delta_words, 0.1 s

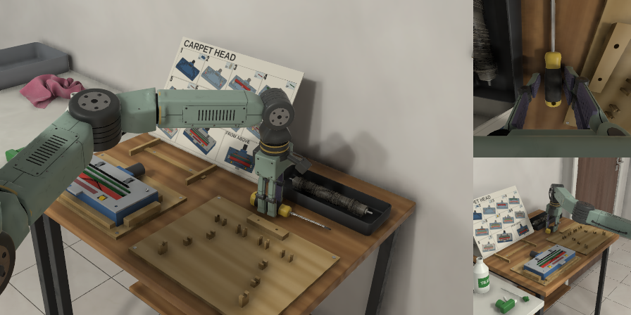R 114 688 1038, 6 99 9, -52 11 -85, 43. Base. Camera 706, 2 48 87, 100 -4 0

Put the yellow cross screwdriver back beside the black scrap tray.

R right 0 tipaway 0 open 7
